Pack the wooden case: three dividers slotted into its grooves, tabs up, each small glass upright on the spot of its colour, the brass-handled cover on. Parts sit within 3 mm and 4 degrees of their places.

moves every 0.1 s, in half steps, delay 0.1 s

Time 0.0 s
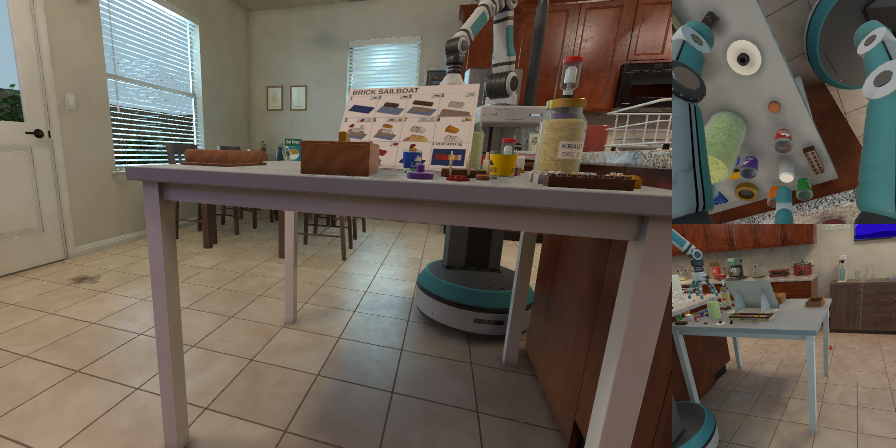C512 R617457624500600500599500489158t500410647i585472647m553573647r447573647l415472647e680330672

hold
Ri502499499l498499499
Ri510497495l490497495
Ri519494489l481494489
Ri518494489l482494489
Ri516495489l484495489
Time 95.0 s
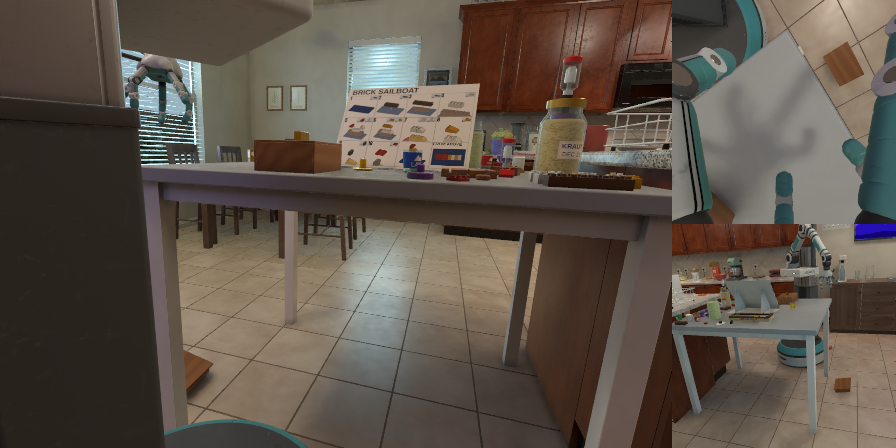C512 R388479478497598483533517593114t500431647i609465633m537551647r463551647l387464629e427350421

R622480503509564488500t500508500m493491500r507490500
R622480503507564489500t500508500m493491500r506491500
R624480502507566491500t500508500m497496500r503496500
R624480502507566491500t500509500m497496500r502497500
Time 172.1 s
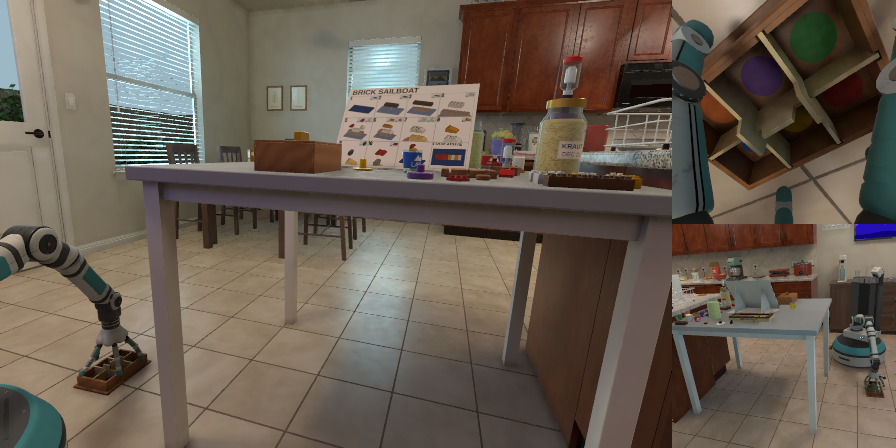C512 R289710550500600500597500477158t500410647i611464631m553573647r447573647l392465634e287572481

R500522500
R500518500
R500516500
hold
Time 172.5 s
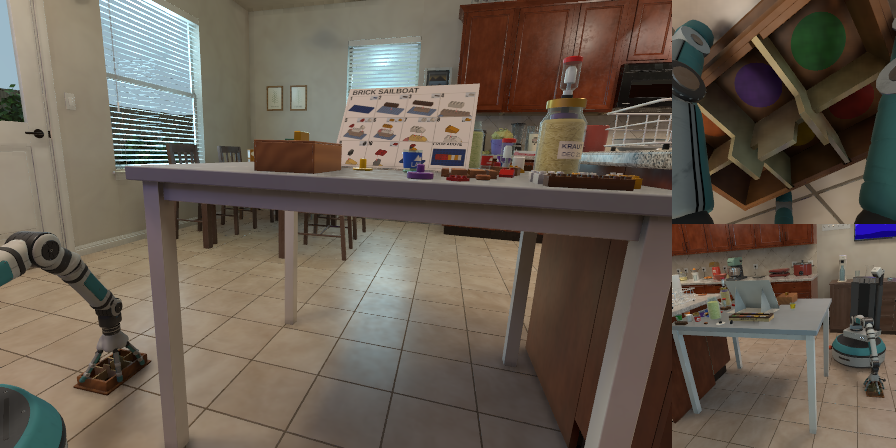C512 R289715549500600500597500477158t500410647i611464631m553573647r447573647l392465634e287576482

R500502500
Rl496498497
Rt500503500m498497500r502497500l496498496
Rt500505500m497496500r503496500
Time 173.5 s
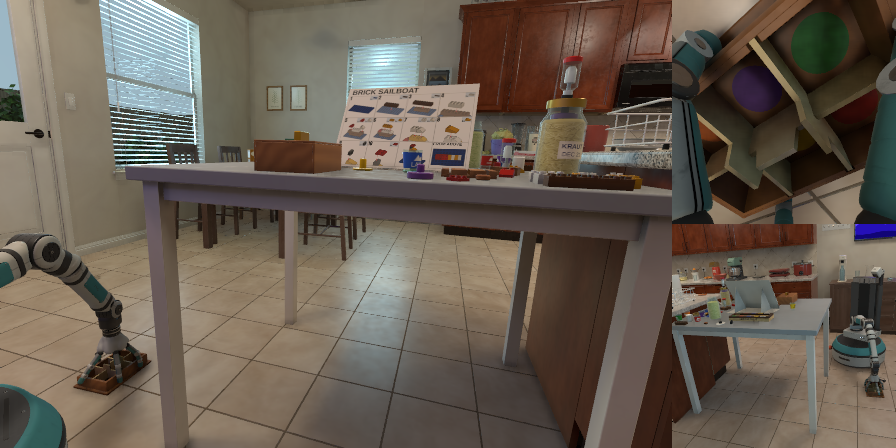C512 R289716550500600500597500477149t500417646i611464631m548566647r452566647l387463629e287577482

Rt500507502i501500499m496495502r503495502l502501502
Rt500518503i498501502m492488503r507488503l506502505
Rt500527503i495502505m486480503r513481503
Ri493502506r513481503l506502505
Rt500526502i492502506m488480502r513480502l506502505
Rm490480502r511480502l506502505
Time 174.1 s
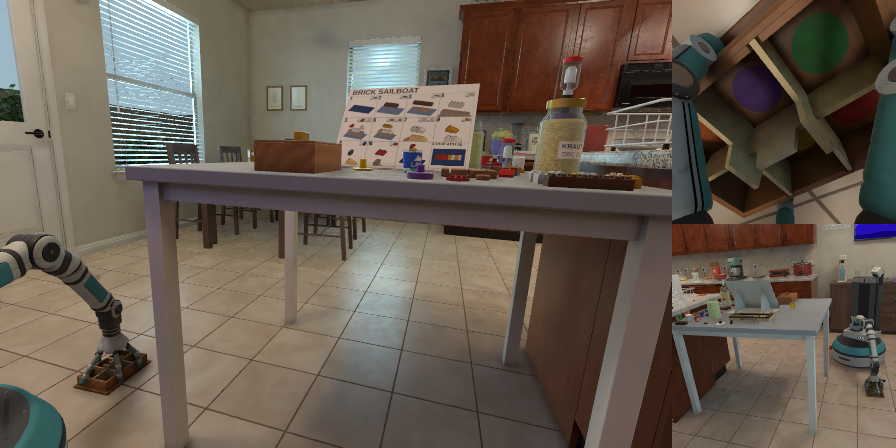C512 R289716550500600500597500477144t500419647i609465633m545565648r456565648l392465633e287577482

Ri493502506l506502505
Rr509479502
hold
hold
Rm492479502r508479502
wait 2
R502492499
R502482499r507478502
R500468500
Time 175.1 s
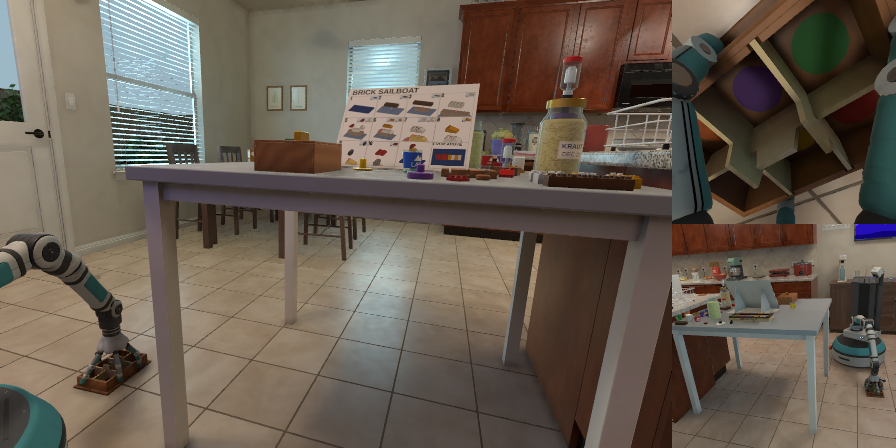C512 R289716549500600500597500477143t500419647i608465634m544565647r456565648l392465634e287577482

R499456503m493478502
R499444503
R500440500
R500450500r506477502
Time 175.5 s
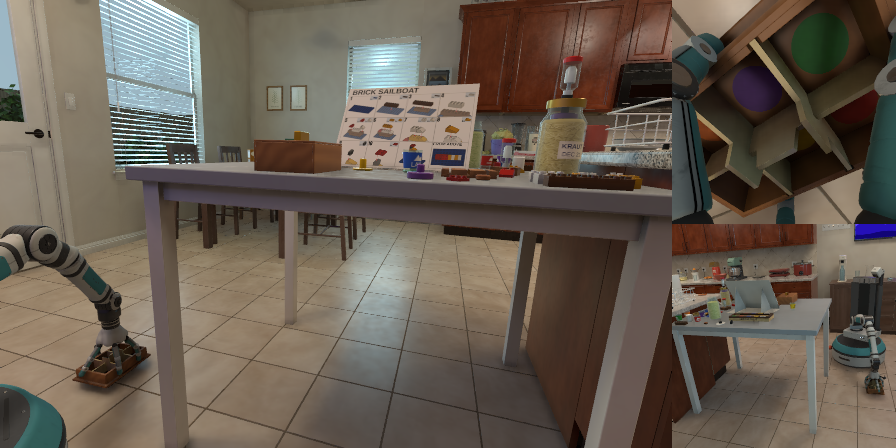C512 R289707550500600500597500477143t500419647i608465634m545565647r456565648l392465634e287570481

R500466500
R500480500
Rm494477502r505477502
hold
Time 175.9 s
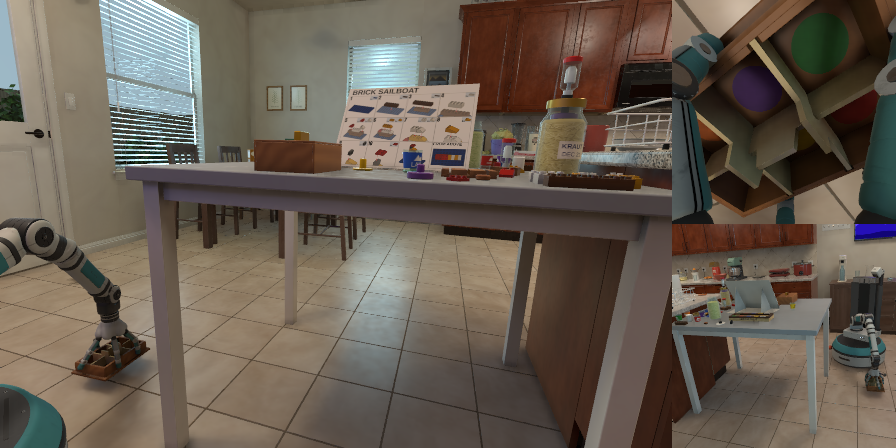C512 R289701549500600500597500477143t500419647i608465634m544565648r455565648l392465634e287565479

hold
hold
Rm495477502
hold
R501494502
hold
Rm496477502r504477502
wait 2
R500492500
R500486500m497477502r503477502e500492500
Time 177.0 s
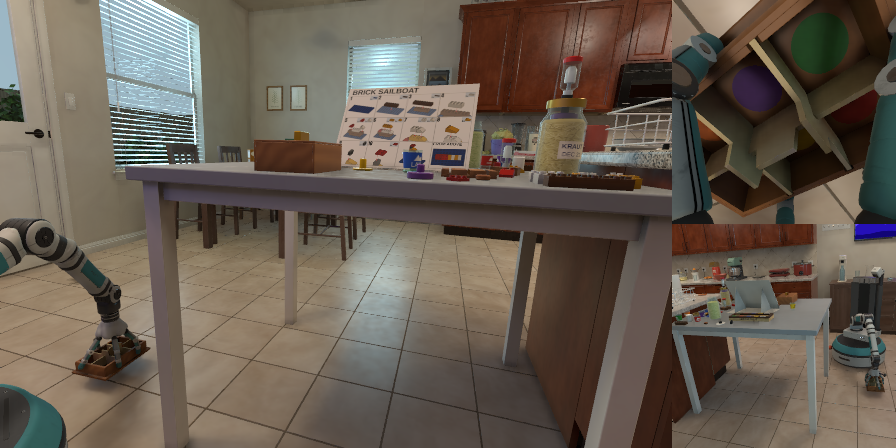C512 R289701550500600500597500477143t500419647i608465634m545565648r455565648l392465634e287565479

R500478500e500484500
R498472501e500476500
R499466498e501472502
R500460500e500466500
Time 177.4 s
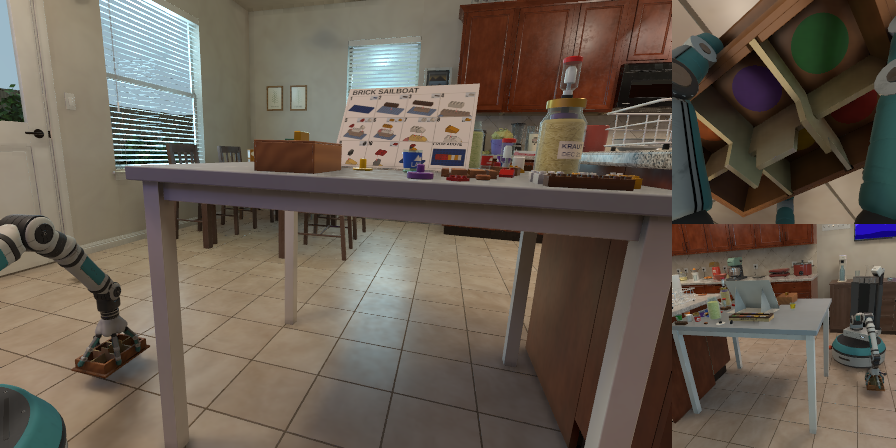C512 R289698550500600500597500477143t500419647i608465634m545565648r455565648l392465634e287562479

R500454500m498478501r502477501e500462500
R500448500e500456500
R500444500e501452497
R500448500e500456500
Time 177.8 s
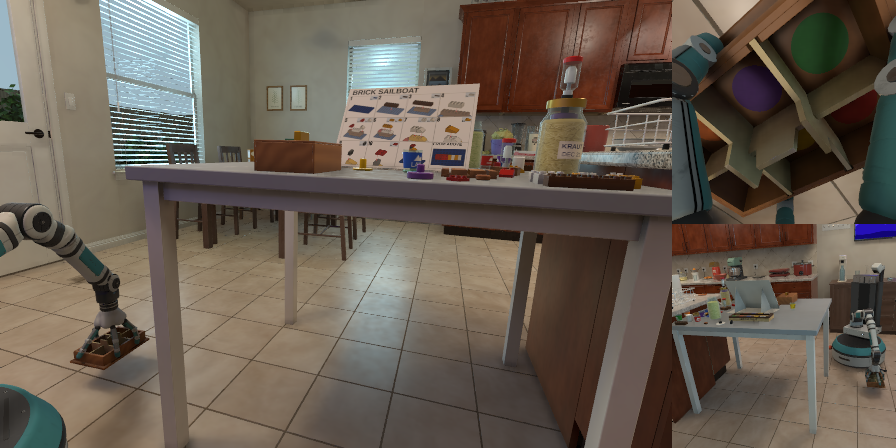C512 R289689550500600500597500477143t500418647i608465634m545565647r455565647l392465634e287553479

R499452498m499478502e500458500
R499456498e500460500
R500456500e500462500
R500454500e500462500
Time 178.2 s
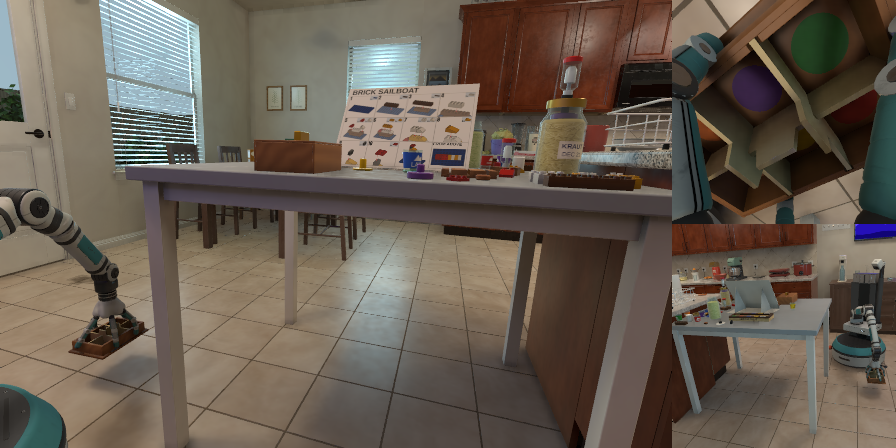C512 R289679550500600500597500477144t500418647i608465634m545565647r455565647l392465634e287543478

R500456500e500462500
R500458500m500477501r501477501e501464502
R499456498e501462502
R499456498e500460500
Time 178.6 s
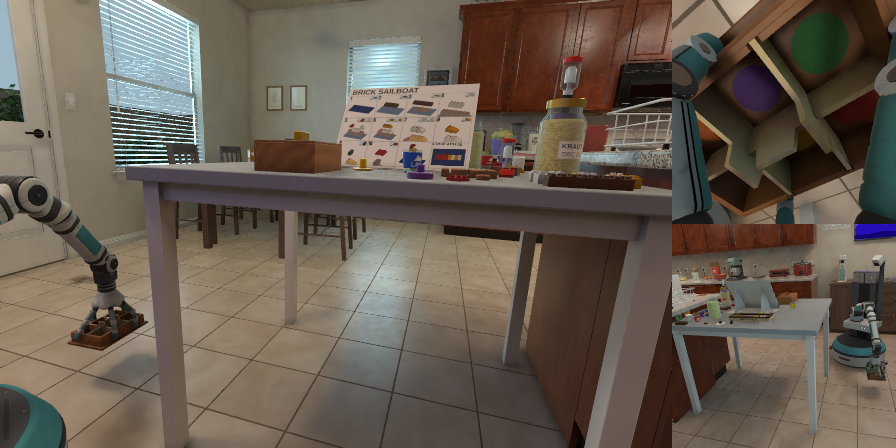C512 R289670550500600500597500477144t500418647i608465634m545565647r455565647l392465634e287535478

R500452500e500460500
R502454499e500462500
R502458499e501464502
R499456498e501462502
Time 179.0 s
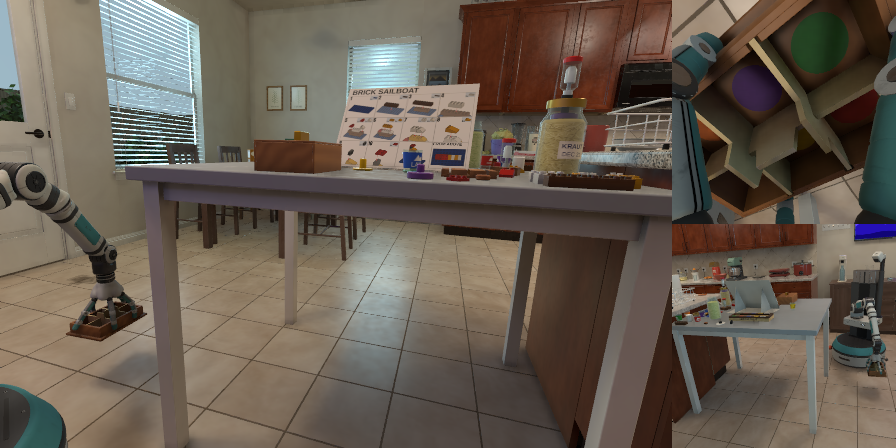C512 R289661550500600500597500477143t500418647i608465633m545565647r455564647l392465634e287526478

R500454500t499527502m501478501r500477501e500460500
R500454500e500462500
R499456498e500462500
R499456498e500462500
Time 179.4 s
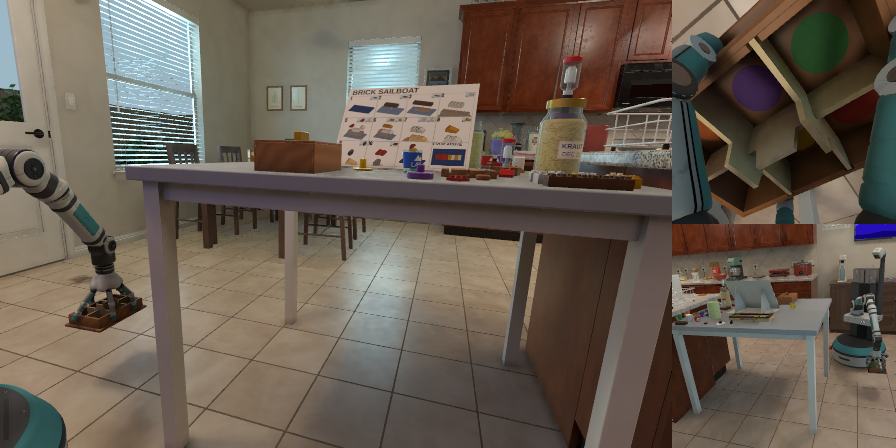C512 R289653550500600500597500477144t500418647i608465633m545565647r455564647l392465634e287517478

R500458500e501464502
R500456500e501462502
R499450498t499527502r499477501e500458500
R499454498e500462500
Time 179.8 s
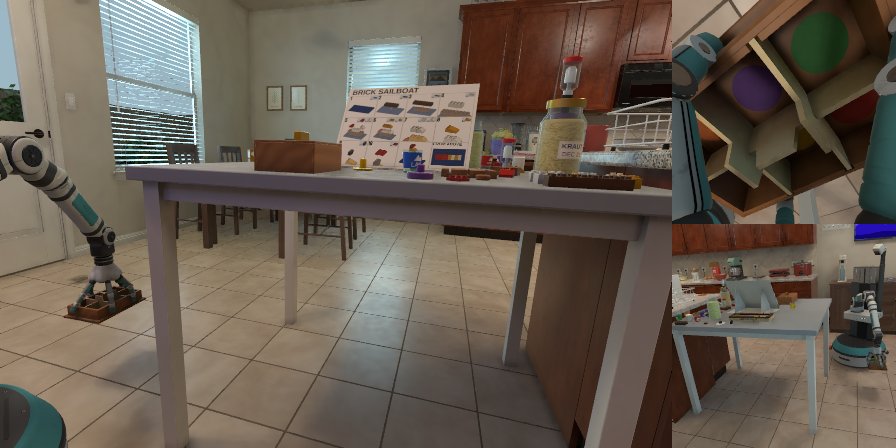C512 R289644550500600500597500477144t500418647i608465633m545565647r455564647l392465634e287509478

R500458500e501466502
R500460500e501464502
R500454500t499527502m502478501r498477501e501460502
R501448497e500456500
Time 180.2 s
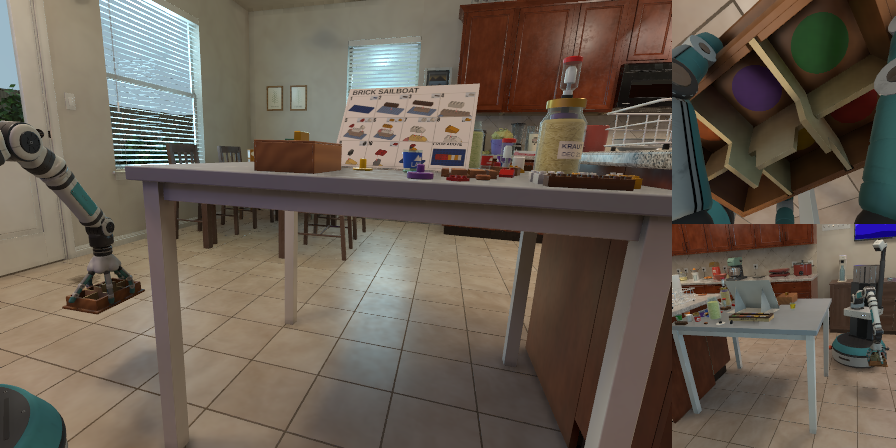C512 R289636550500600500597500477144t500418647i608465633m545565647r455564647l392465634e287500478

R501450497e500458500
R499454498e500462500
R499460498e501466502
R500458500e501464502
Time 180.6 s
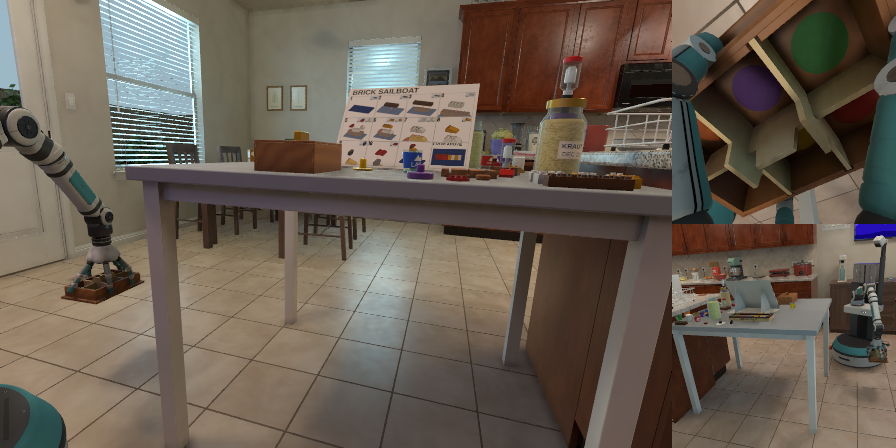C512 R289626550500600500597500477144t500418647i608465633m545565647r455564647l392465634e287491478

R500454500e501462502
R499452498e500460500
R499456498t499527502m503478501e500462500
R500456500e501462502
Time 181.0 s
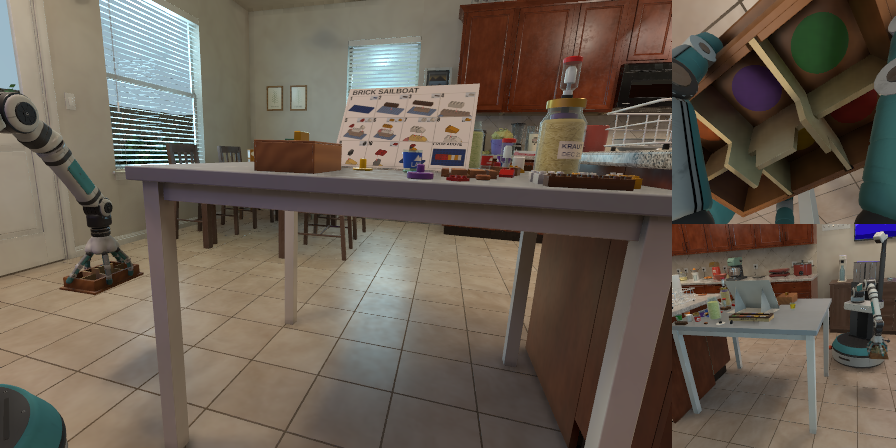C512 R289618550500600500597500477144t500418647i608465633m545565647r455564647l392465634e287482478

R500454500e501460502
R499452498e500458500
R501454497e500460500
R501458497e501464502
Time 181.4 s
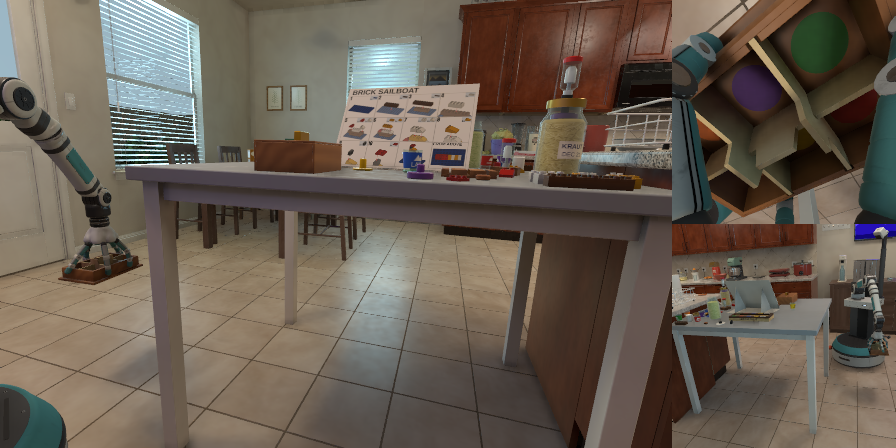C512 R289608550500600500597500477144t500418647i608465633m546564647r455564647l392465634e287471478

R500466500e501470504
R499474498t499527502m504478501r497477501e499478504
R499478498e503484501
R499484498
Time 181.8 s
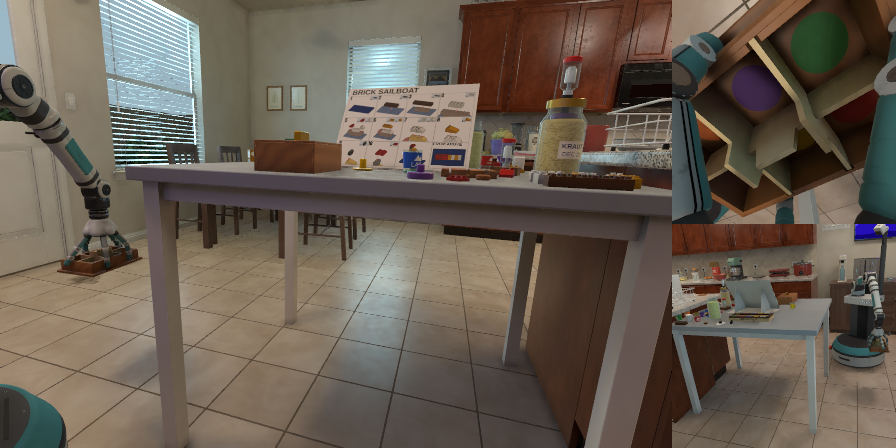C512 R289602550500600500597500477144t500418647i608465633m546564647r455564647l392465634e287466479

hold
hold
hold
hold
R500488500e501494502
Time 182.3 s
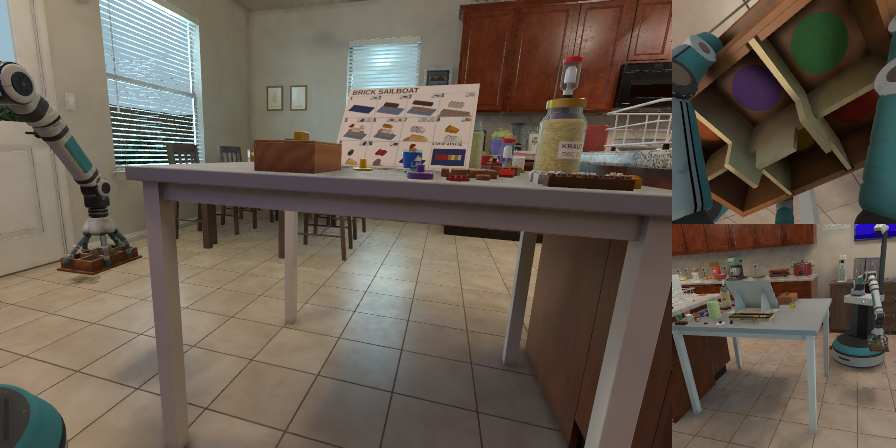C512 R289601550500600500597500477144t500418647i608465633m546564647r455564647l392465634e287465479

R500480500e501488502
R501472497e500478500
R501466496e500472500
R500456500e500464500
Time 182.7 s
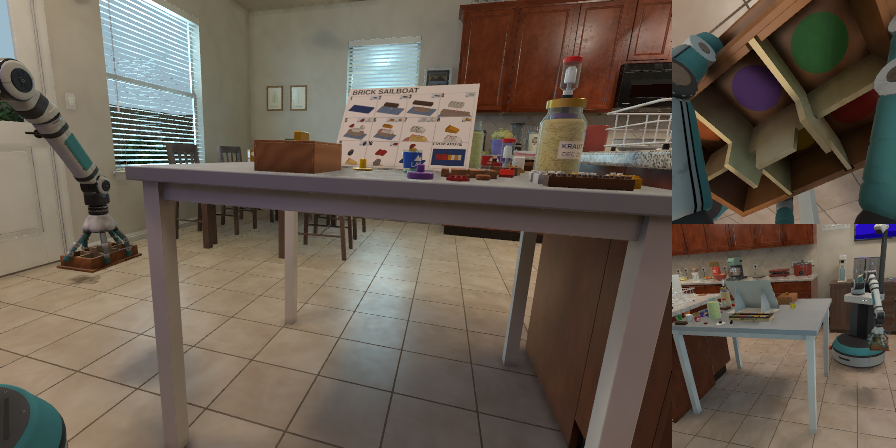C512 R289599550500600500597500477144t500418647i608465633m546564647r455564647l392465634e287462479

R500450500e500460500
R499446498e499456498
R499448498e499458498
R499454498e500462500
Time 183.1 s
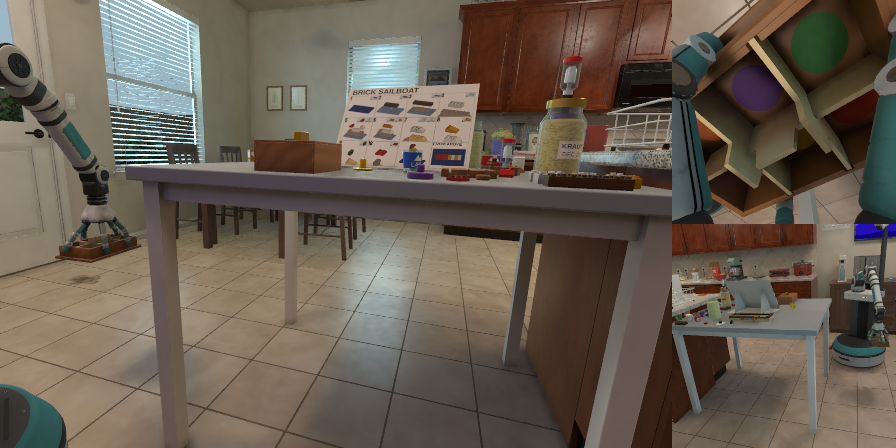C512 R289589550500600500597500477144t500418647i608465633m546564647r455564647l392465634e287453478

R501454497e500462500
R501456497e500464500
R499460498e501466502
R499458498e501464502
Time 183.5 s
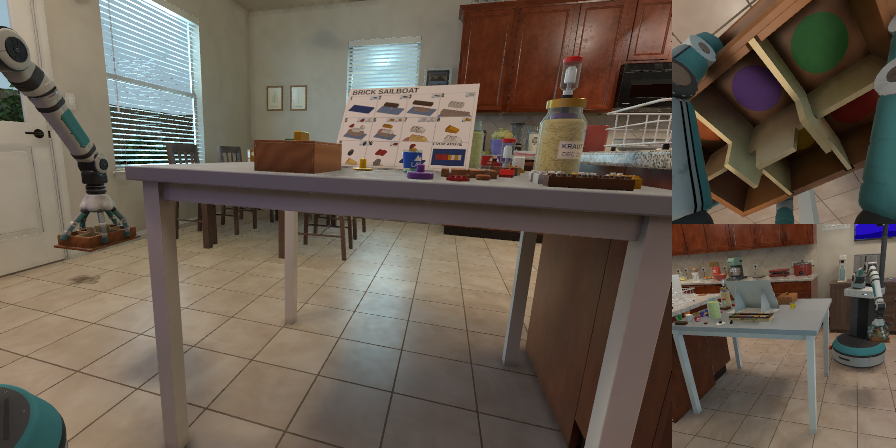C512 R289580550500600500597500477144t500418647i608465633m546564647r455564647l392465634e287444478

R499456498e501462502
R499454498t499528503m505478501r497478501e500460500
R499452498e500460500
R499452498e500460500
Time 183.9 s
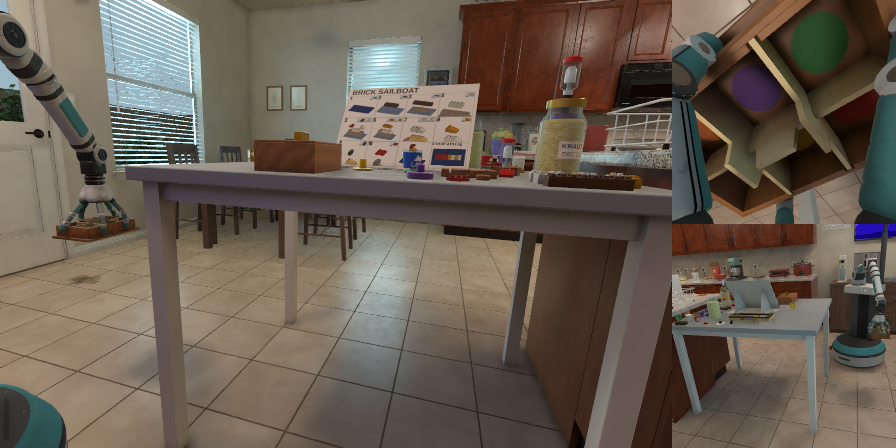C512 R289572550500600500597500477144t500418647i608465633m546564647r455564647l392465634e287436478

R501454497e501462502
R501454497e501460502
R499454498e501460502
R499452498e500460500
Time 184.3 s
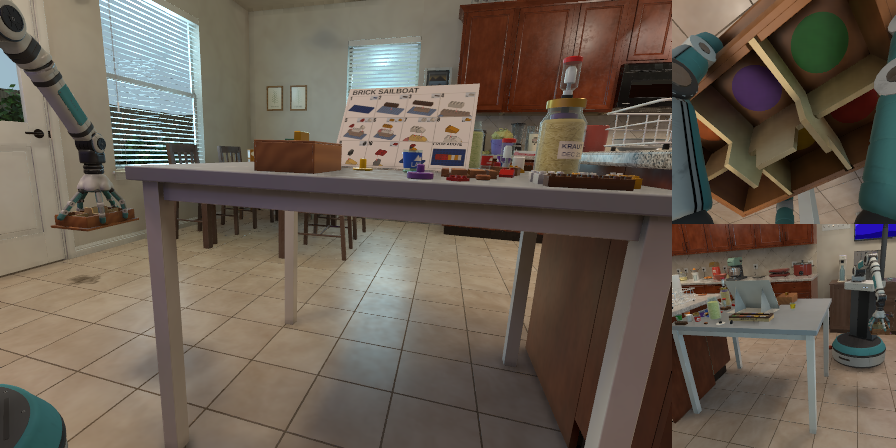C512 R289562550500600500597500477144t500418647i608465633m546564647r455564647l392465634e287426478

R499454498e500462500
R501454497e500462500
R501456497e501464502
R499454498e501462502
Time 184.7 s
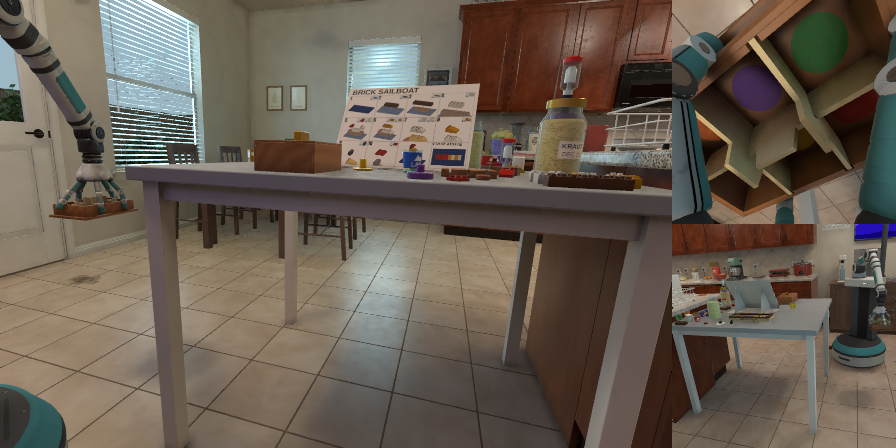C512 R289553550500600500597500477144t500418647i608465633m546564647r455564647l392465634e287417478

R499452498e501460502
R499452498e500460500
R499456498e501464502
R499454498e501462502
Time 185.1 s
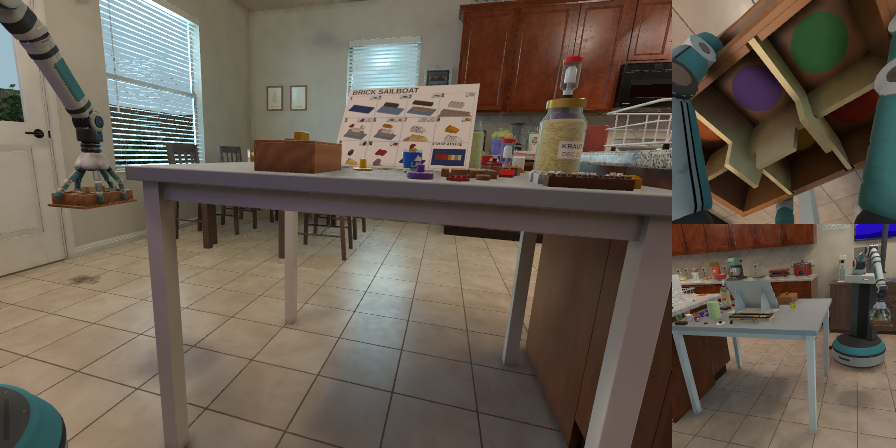C512 R289544550500600500597500477144t500418647i608465633m546564647r455564647l392465634e287408478

R501452497e500460500
R501458497e501464502
R499454498e501462502
R499452498e500460500
